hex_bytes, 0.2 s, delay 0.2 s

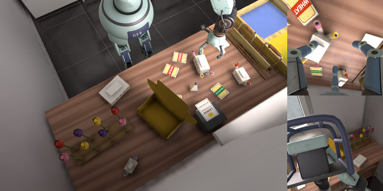R 342 913 615, 0 100 0, 97 0 26, 99, tips 0 -58 146, 50 29 147, -50 29 146. Base. Camera 1007, -3 93 36, 100 3 0

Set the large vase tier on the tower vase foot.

74D7677F78017FF8184BE800800800800800800800800800800800800
